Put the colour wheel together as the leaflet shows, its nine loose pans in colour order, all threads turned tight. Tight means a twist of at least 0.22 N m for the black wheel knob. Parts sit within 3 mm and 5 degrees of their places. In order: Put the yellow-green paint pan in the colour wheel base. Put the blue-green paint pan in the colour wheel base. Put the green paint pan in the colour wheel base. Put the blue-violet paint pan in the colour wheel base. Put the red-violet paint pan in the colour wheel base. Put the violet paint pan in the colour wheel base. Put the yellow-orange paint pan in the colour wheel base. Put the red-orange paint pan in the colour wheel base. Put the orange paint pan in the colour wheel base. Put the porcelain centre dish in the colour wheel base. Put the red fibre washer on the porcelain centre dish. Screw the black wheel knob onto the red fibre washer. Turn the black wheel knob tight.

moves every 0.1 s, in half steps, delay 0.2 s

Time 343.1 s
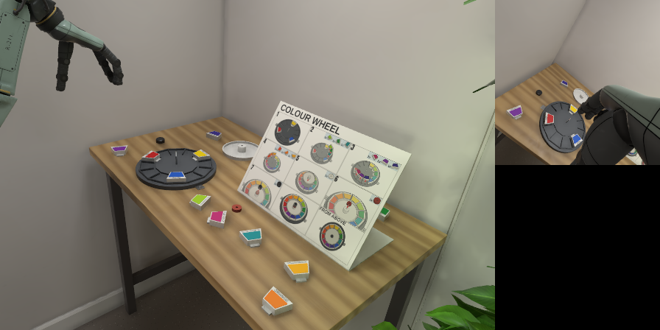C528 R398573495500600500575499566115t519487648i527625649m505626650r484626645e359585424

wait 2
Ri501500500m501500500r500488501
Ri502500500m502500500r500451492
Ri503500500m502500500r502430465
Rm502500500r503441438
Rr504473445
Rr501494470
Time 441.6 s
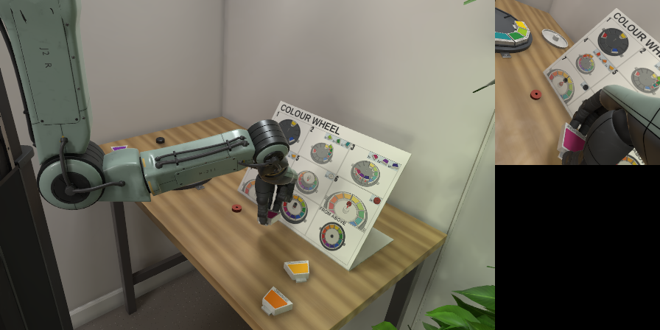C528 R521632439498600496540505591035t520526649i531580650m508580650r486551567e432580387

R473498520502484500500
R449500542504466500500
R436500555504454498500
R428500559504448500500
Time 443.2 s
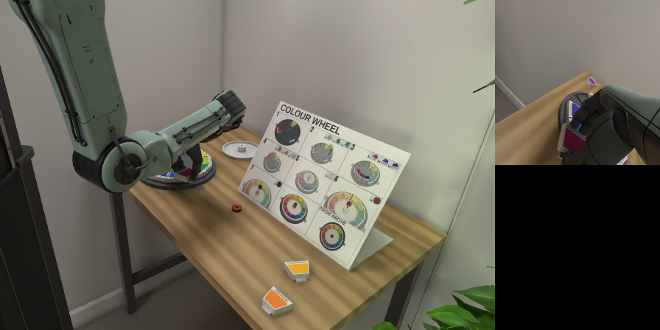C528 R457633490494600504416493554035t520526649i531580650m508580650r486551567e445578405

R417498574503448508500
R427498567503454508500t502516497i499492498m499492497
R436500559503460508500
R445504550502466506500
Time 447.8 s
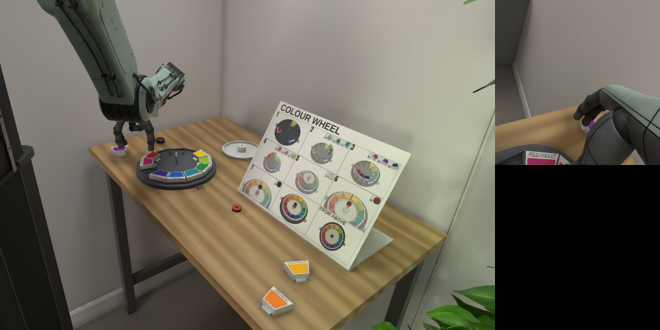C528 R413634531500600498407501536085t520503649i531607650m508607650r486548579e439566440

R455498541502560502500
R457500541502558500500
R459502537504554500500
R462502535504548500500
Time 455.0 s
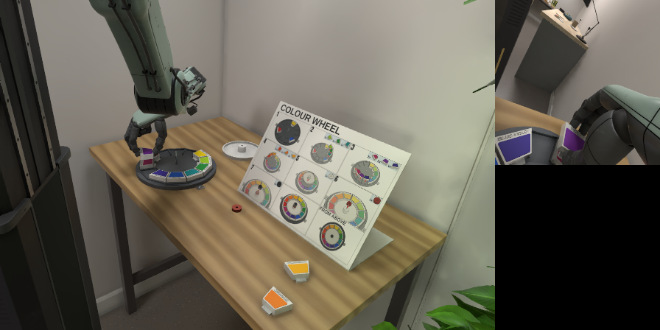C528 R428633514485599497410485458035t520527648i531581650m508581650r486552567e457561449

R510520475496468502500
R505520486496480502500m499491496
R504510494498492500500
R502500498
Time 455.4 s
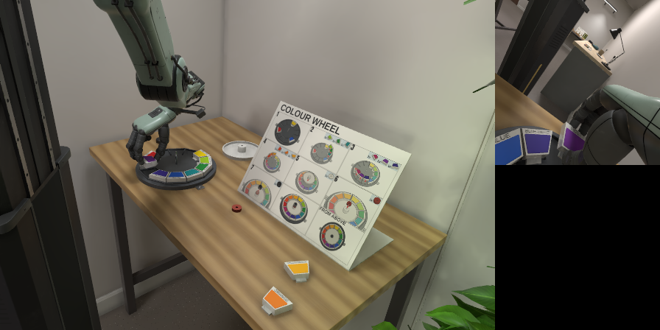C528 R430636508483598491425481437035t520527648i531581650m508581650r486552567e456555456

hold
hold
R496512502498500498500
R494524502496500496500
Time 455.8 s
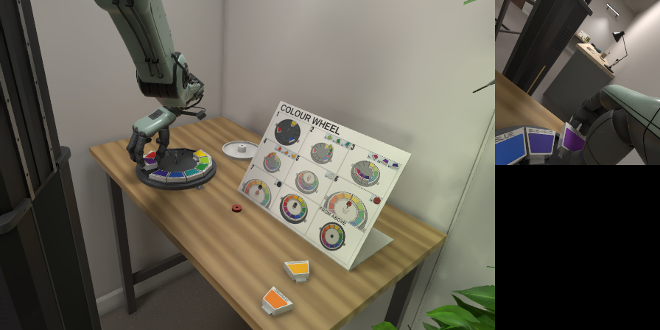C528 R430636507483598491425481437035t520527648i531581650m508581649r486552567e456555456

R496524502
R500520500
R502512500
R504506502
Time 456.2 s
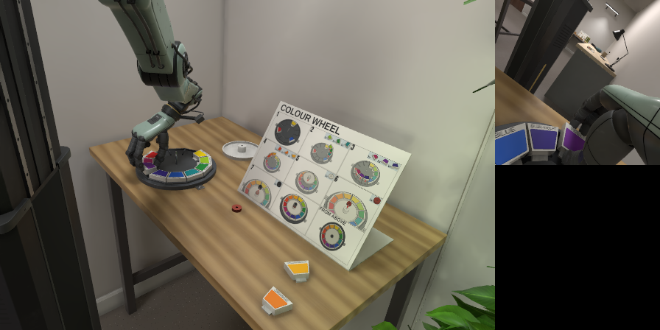C528 R429641508485598488425481437035t520527648i531581650m508581649r486552567e456550461

R506502506502500498500
R506502506504500496500
R504504506506498494500
R502504502507498491500
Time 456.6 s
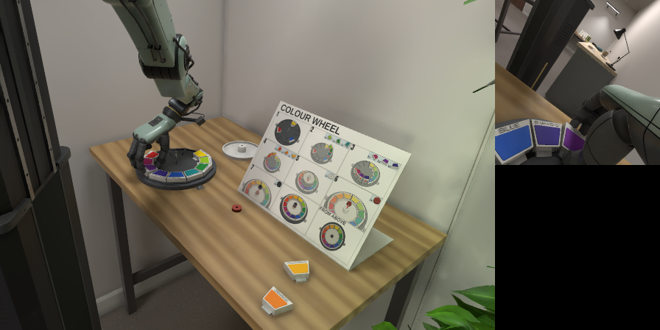C528 R430642508486598490424483437034t521528648i531582651m508582650r486552567e456548463

R500504498509500489500
R498506496511500487500t500512498i499490498m500489497
R498508496509500489500
R496508496507500491500
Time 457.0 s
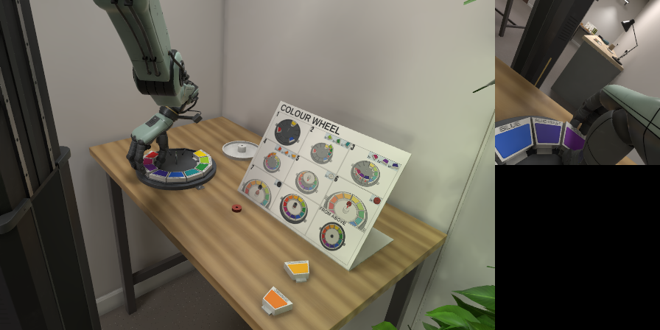C528 R431643508494600496424493436034t521528648i531582651m508582650r486552567e454557454

R498506496506500494500
hold
R500504500
hold
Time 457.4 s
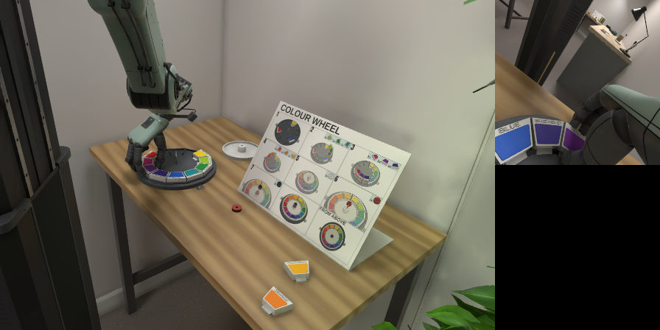C528 R430643508499600500424500436035t520527649i531581650m508581650r486552567e452560450

R500504500498500502500t500511498i499495499m499493498
Rt500504499i500498499m500498499
R500502500t500499500i500501500m500501500
hold
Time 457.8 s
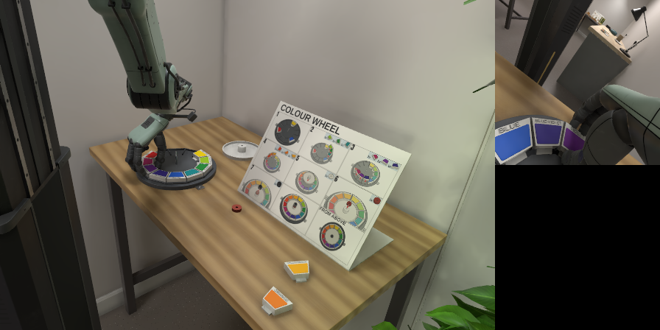C528 R430643508499600500424499436035t521527649i531581651m508581650r486552567e452560450

Rt500499500i500501500
R500500498t500499500m500501500
R500498498t500496500i500503500m500503500
R502488500t500493500i500507499m500509499r500498504
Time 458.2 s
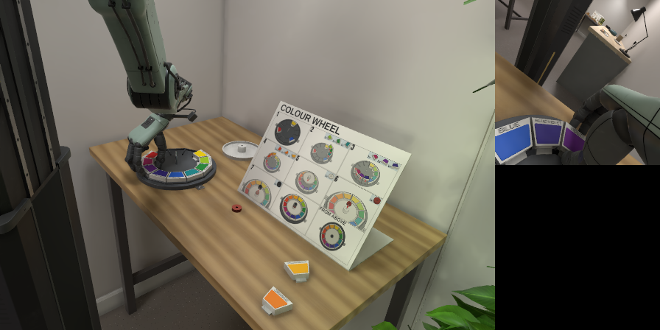C528 R430643508499600500424499436038t521526648i531583651m508583650r486552567e452560450

R504476498500502500500t499490500i499510500m500510500r500498506
R513466489502512500500t499490500i499511500m500511500r500499506
R526466476502522500500t499490500i500511500m500510500r500499507
R543476463502532502500t500490500i500511500m500511500r500499506
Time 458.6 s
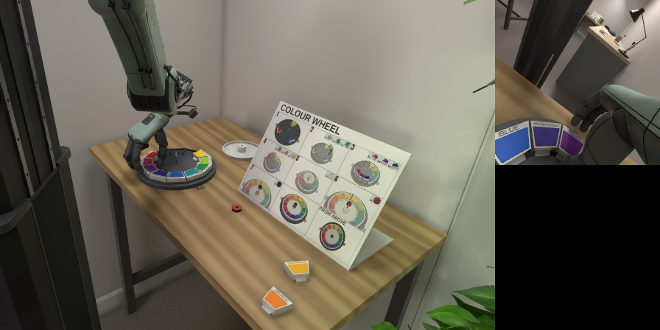C528 R431639507499600501421499439058t520516649i531593650m508594650r486550572e453563446

R555488452504542502500t500489500i500511500m500511500r500498505
R564496445504548500500i500508500m500508500
R572500437504554500500t500497500
R579502428504560500500r500500501
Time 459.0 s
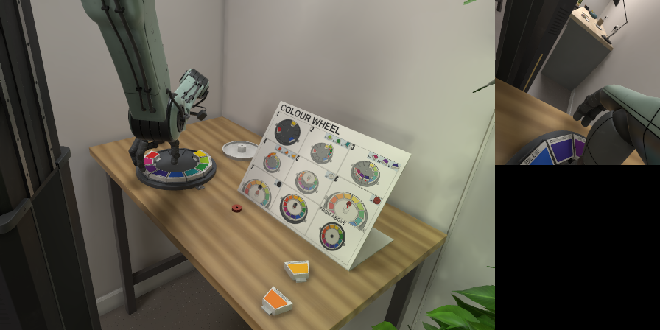C528 R443635498499600504407500464084t519503649i531607650m508607650r486548579e459573426

R587502422502560500500t500501500
R591498419500556498500
R590496417500552498500
R586496418498548498500
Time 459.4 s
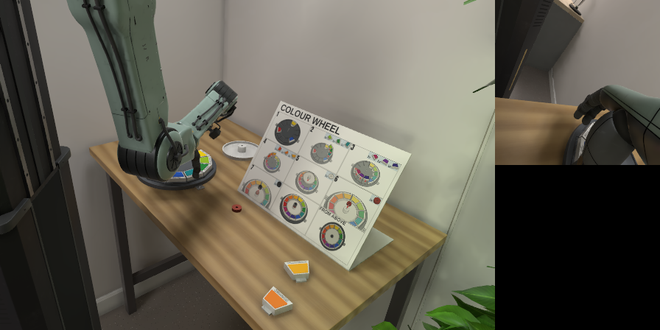C528 R459635484500600507400500503085t519503649i531608650m508608650r486548580e459578407

R583496420496544500500
R581494422496540500500
R579496424496536498500
R577496426496536498500
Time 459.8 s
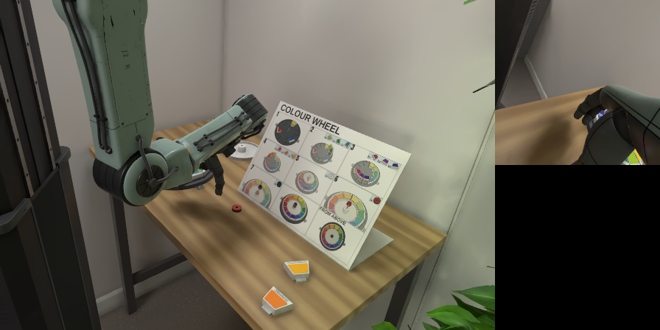C528 R480633464501600506409499540085t519504649i531608650m508608650r486548580e453580389

R577498428496536498500
R577500426496536498500
R577500426496538500500
R577502428496540500500
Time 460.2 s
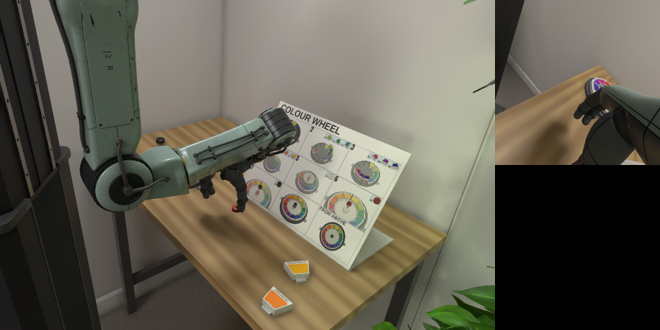C528 R495632450501600504421499561085t519504649i531608650m508608650r486548580e450580386

R579502426496540498500
R583502422496540498500
R585502420496542500500
R585504420496542500500
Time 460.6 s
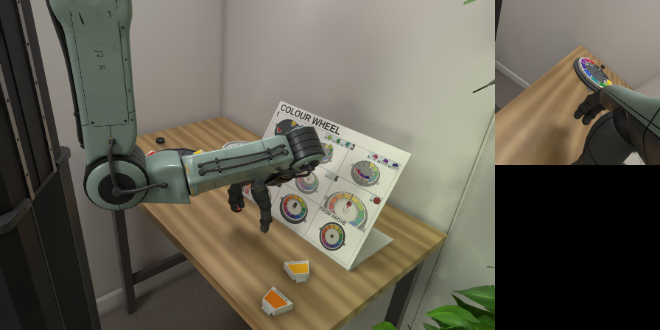C528 R512632434501600503442498582085t519504649i531608650m508608650r486548580e449580388

R585506420496542500500
R573510429496536500500
R560514444496528500500
R539520463496518500500
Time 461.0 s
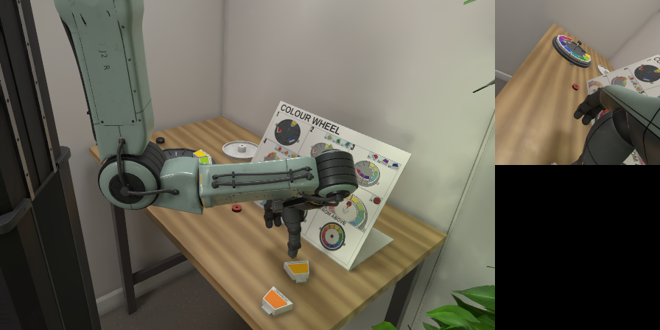C528 R531634415500600502473498596085t519504649i531608650m508608650r486548580e459580389

R523522480498510500500
R509514491
R502504498498502498500
hold
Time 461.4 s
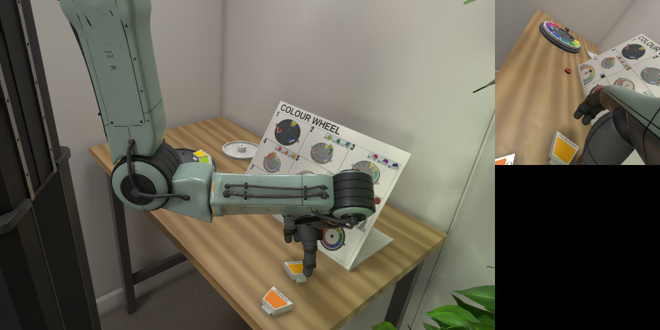C528 R537638409499600501482498598085t519504649i531608650m508608650r486548580e462580388

hold
R500514500t500503500i500499500m500498500
R502530498t500506500i500496500m500494500
R502536498t500509500i500492500m500491500
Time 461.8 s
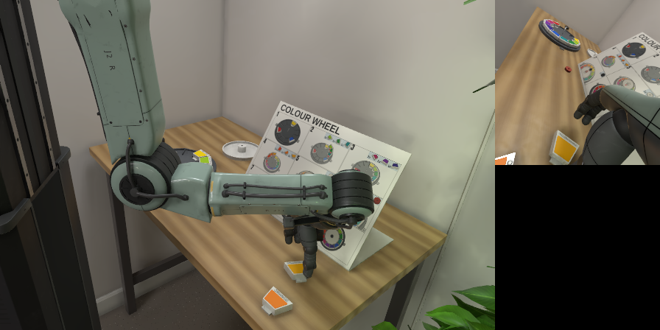C528 R537639409500600501483500599085t519504649i531608650m508608650r486548580e462580388

R502534500t500511500i500490500m500490500
R500526500t500511500i500489500m500489500
R498516500t500511500i500489500m500489500
Rt500509500i500489500m500489500
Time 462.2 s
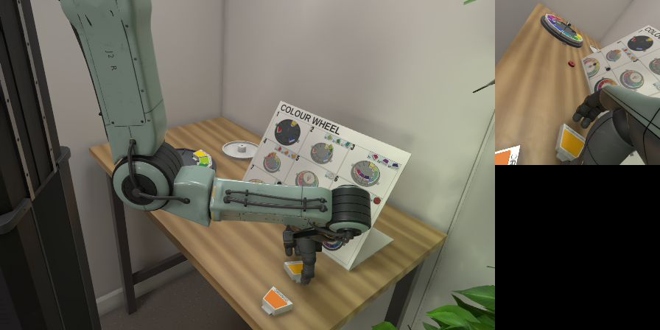C528 R538646409500600500483500599065t520514649i531599650m508598650r486548580e463580388

R500502500t500509500i500489500m500489500
Rt500509500i500489500m500489500
Rt500509500i500494500m500495500
Rt500499500i500498500m500499500
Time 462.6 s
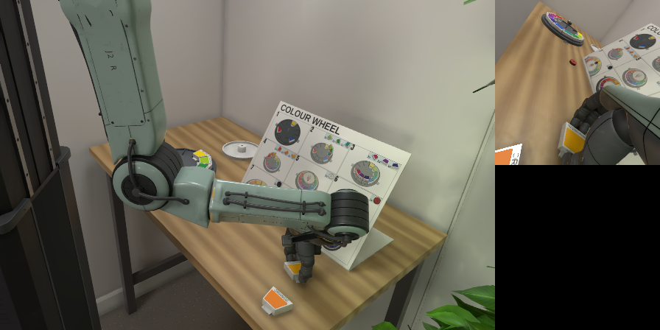C528 R537647409500600500483500598039t520526649i531585650m508584650r486548580e463580388

Rt500505499i499497499m500497499r500500499
R500494500t501511497i499494498m499494497r500500496
R500488500t501516496i499492498m499492497
R500478500i499493498r500500496
R500470500t501516497i499491498m500492498r500500497
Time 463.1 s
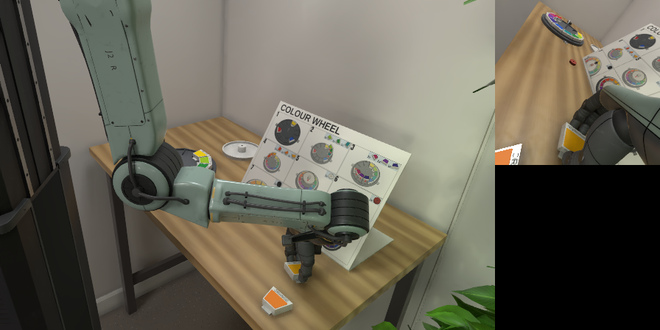C528 R537646409500600500483500599035t520527649i531582650m508581650r486548577e463580388

R500468500r500500497
R498470500r500501497
R500480500r500501497
hold
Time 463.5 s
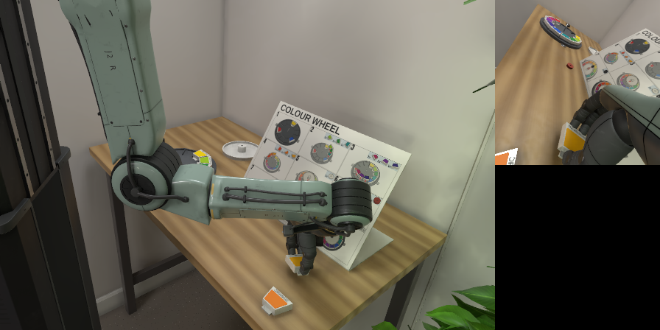C528 R537640409500600500483500599035t520527649i531581650m508581650r486548573e462580388

Rr500501497
hold
R498498504
R490484523500502502500r500501498
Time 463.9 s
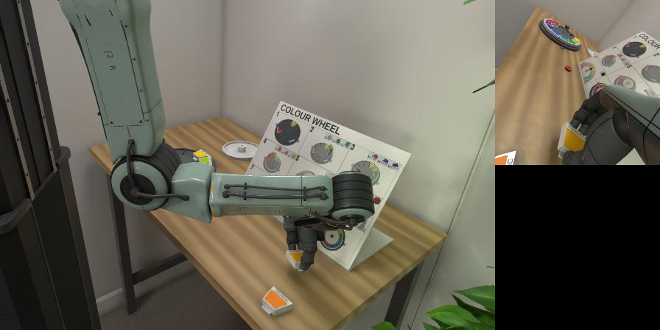C528 R537638409500600501483500599035t519527649i531581650m508581650r486550569e462580388

R477474544
R468476564500502502500
R462484581500504504500
R454490593500504506500
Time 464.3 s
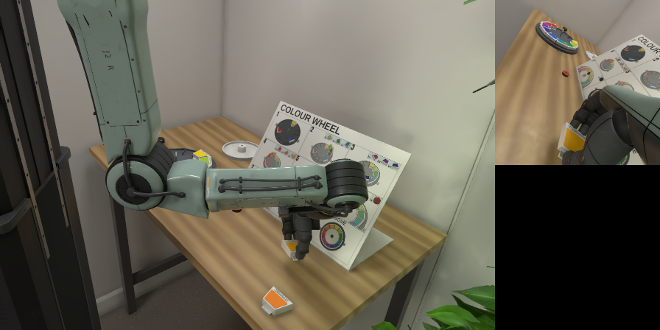C528 R534635416499600500484500599035t519527649i531581650m508581650r486551568e460580389

R449492600500504506500
R447492604502506504500
R445492606502506504500
R445492606504506504500
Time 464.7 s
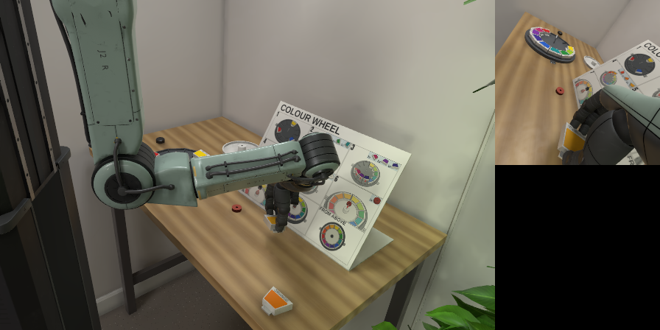C528 R522632439495600499488501599035t519527649i531581650m508581650r486551567e451580388

R443494604504508504500
R441494604506510502500
R439494603506510502500
R437494603508510501500
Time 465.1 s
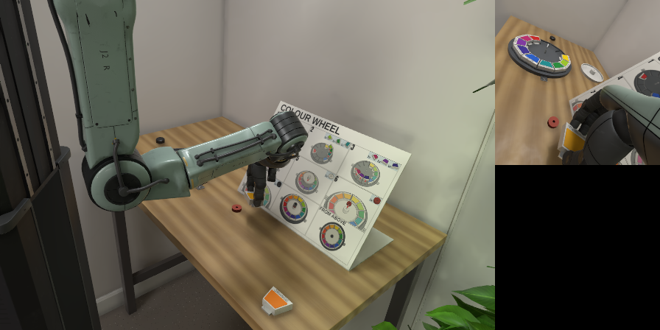C528 R510631463493600500493500600035t519527649i531581650m508581650r486551567e449580386

R439494603508512499500
R439496599508514499500
R439498597508514497500
R437498599508514497500
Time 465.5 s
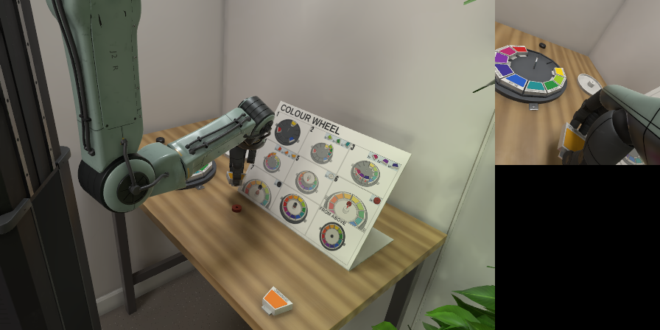C528 R498630482493600503501497600035t519527649i531581650m508581650r486551567e450580386

R437498601510514497500
R437500603510516495500
R437502603508516495500
R435502605508516495500
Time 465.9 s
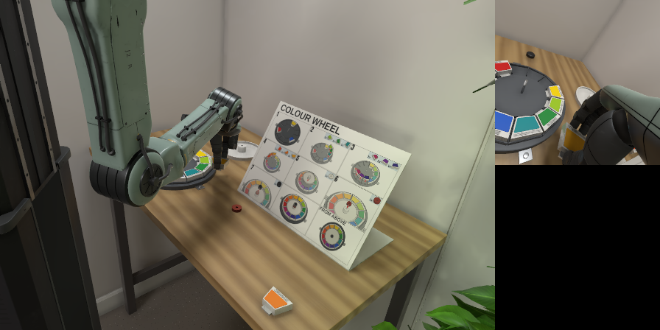C528 R482630507497600508513492599035t519527649i531581650m508581650r486551567e454580392

R435502603508516495500
R437504603508516495500
R439506599508516495500
R446508586508514495500
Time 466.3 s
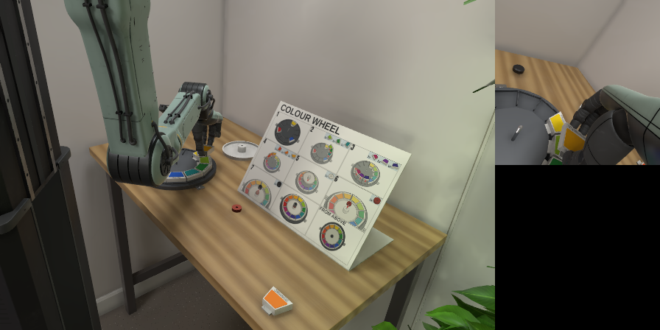C528 R468631530502599512525488596035t519527649i531581650m508581650r486551567e455579407

R457512571506512496500
R471520548504508496500
R484522529504504498500
R495516512
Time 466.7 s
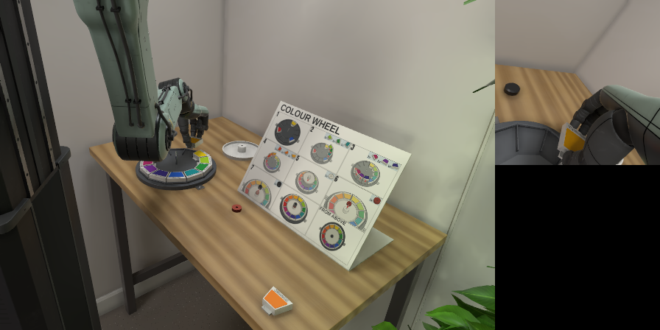C528 R459634545506599515533484593035t519527649i531581650m508581650r486551567e452575421

hold
hold
hold
R500514500
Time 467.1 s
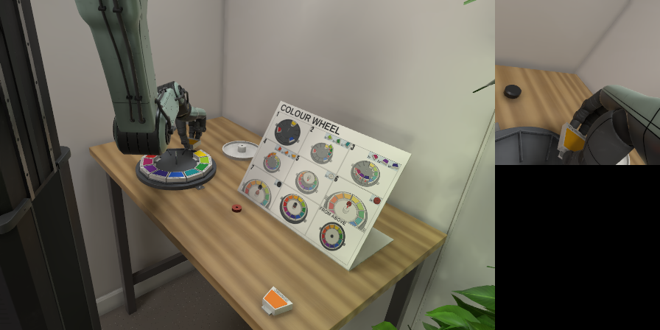C528 R458636547506599516533483593035t519527649i531581650m508581650r486551567e452575423

R498526498502500498500
R498528498
R500522498
R500514498
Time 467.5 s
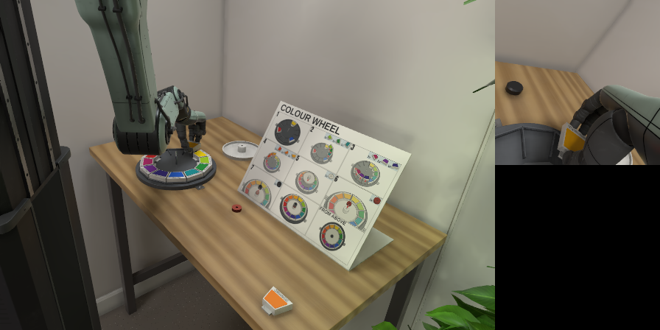C528 R458640547507598517533482593035t519527649i531581650m508581650r486551567e452574423

R500506496
R497504492498500500500
R497502490496502502500
R498504494490502505500
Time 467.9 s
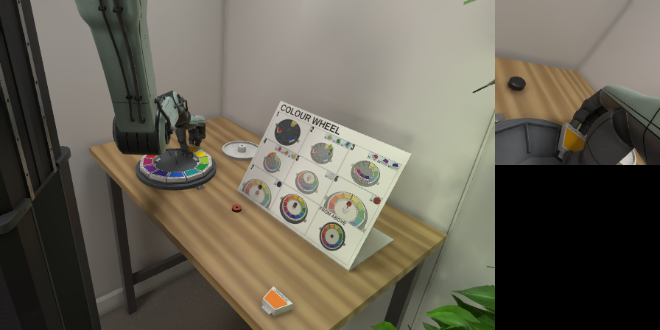C528 R458642546507598516533482593034t519528649i531581650m508581650r486551567e452575423

R498506496486500505500m499490497r500501500
R500506500486498505500
R502508500486500505500
R502508502486500505500
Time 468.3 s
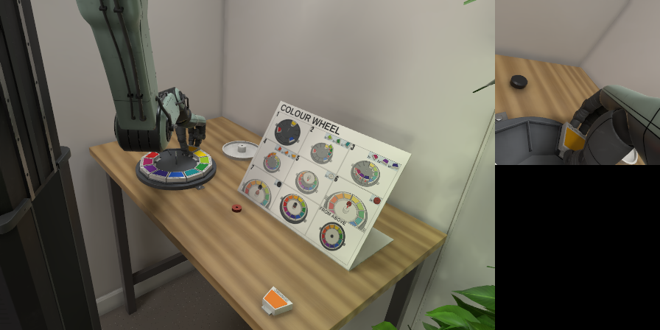C528 R457642546504599510534489593034t519529648i531582650m508582650r486552567e452574425

R502508504486500505500
hold
hold
hold
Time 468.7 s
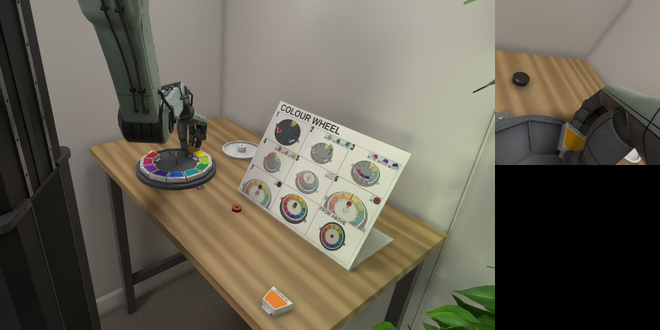C528 R458643546501600501534499594034t519527649i531581650m508581650r486552567e453571431

Rt501508498i500496499m500496498
Rt500499500i500499500m500499500
Ri500501500m500501500
R500502498
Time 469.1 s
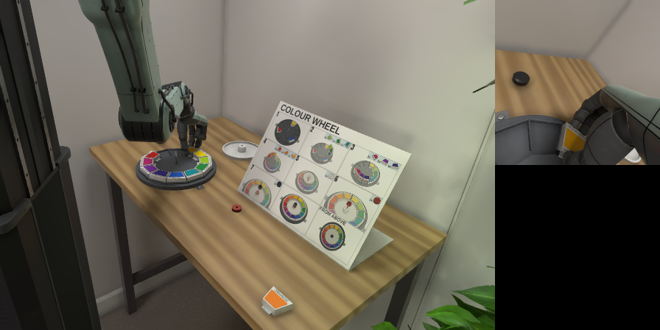C528 R458643546501600500534499594035t519527648i531582650m508581650r486552567e453571431

Rt500499500i500501500m500501500
R500498498i500501500m500501500
R500488498t500494500i500505500m500505500r500500501
R504474496500502500500t500491500i500509500m500510499r500498505
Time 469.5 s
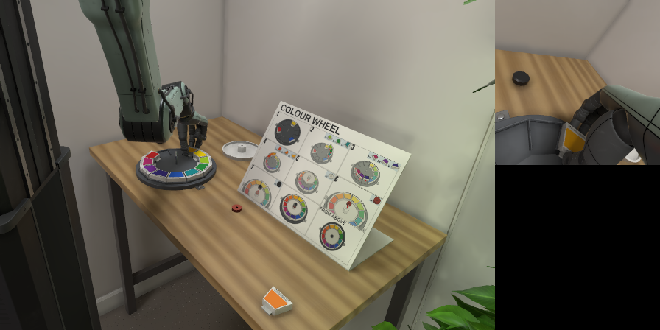C528 R458643546501600500534499594038t519526649i531583650m508583651r486552567e453571431

R514464477500510498500t500490500i500511500m500512499r500499506
R527462452500520498500t500490500i500511499m500511499r500499506
R543464425498530496500t500490500i500511500m500510500r500499506
R556468408498536496500t500491500i500510500m500509500r500498505
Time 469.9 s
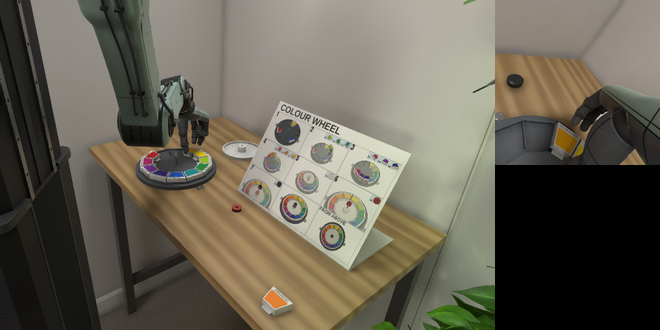C528 R461636541501600501541499591062t519515649i531595650m508596650r486551573e453574425

R561472399496540496500t500495500i500506500r500498504
R563476395496542496500t500499500
R563478395496544496500
R563480397494544496500r500500501
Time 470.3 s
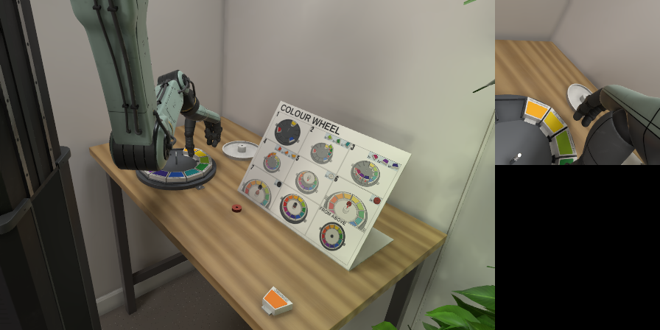C528 R473630519503600499566499575078t519507649i531605650m508604650r486548579e454578408

R565482397494544496500
R565482397494544496500
R567484397494544496500
R569486397494544496500
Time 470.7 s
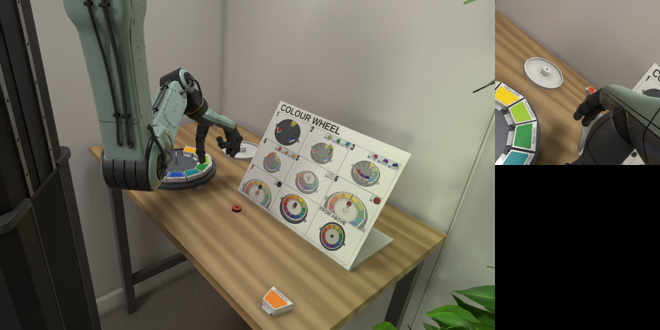C528 R486626500504600496585499553078t519507649i531605650m508605650r486548580e454580398

R569488397492542499500
R569488397492542499500
R569490399494544498500
R571494403494542498500
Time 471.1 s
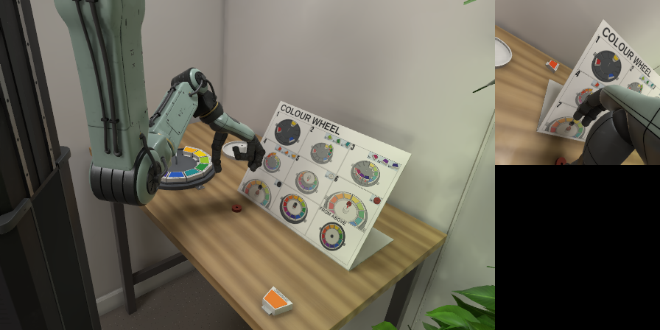C528 R500623477502600491597500524078t519507649i531605650m508605650r486548580e453580388

R568500409494538500500
R562500419494536500500
R557504430494532500500
R550506442496526500500
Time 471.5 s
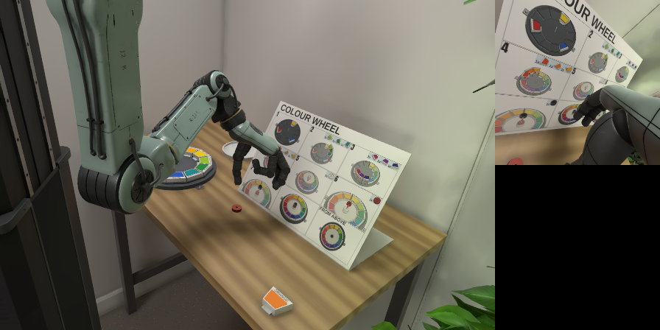C528 R516621454497599488600501490078t519507649i531605650m508605650r486548580e451580383

R530506466498516500500
hold
hold
R500500500
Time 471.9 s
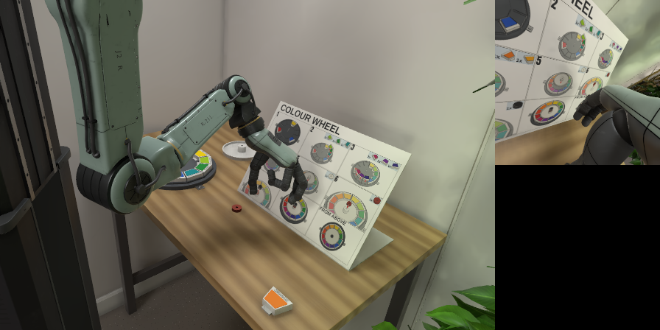C528 R523622446495599488598502478078t519507649i531605650m508605650r486548580e450580384

hold
B500500503
B500500508
B500500514
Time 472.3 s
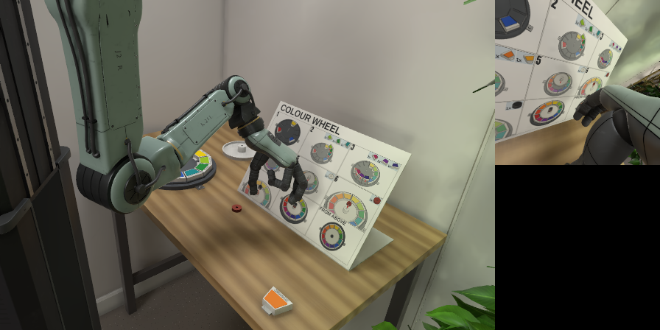C528 R523622446495599487598502478078t519507649i531605650m508605650r486548580e450580384

B500500520
B500500526
B500500531
B500500535
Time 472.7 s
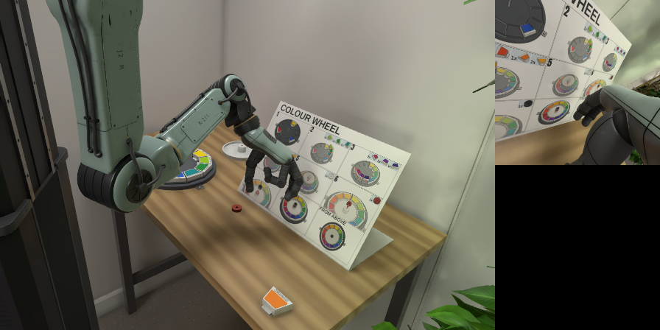C528 R520622450496599487599502483078t519507649i531605650m508605650r486548580e450580385

B500500540
R498500500 B500500545
B500500550
B500500553
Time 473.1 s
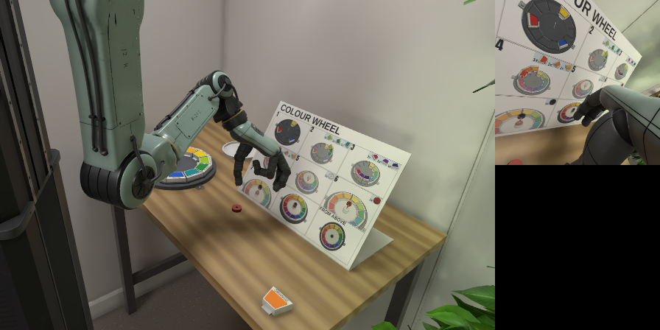C528 R511622461498599486600502496078t519507649i531605650m508605650r486548580e451580387

R500500502 B500500557
B500500560
B500500563
B500500565
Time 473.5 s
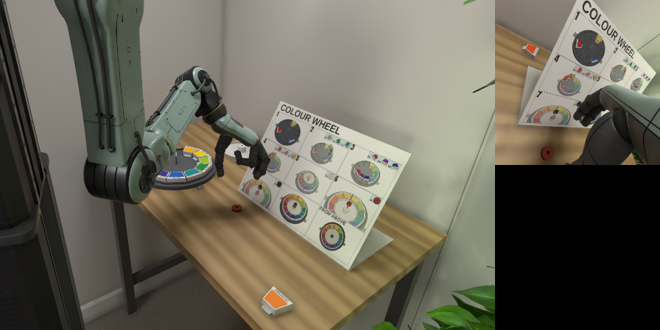C528 R497623474500599486599502513078t519507649i531605650m508605650r486548580e451580391

B500500566
R500498500500498500500 B500500568
B500500569
B500500569
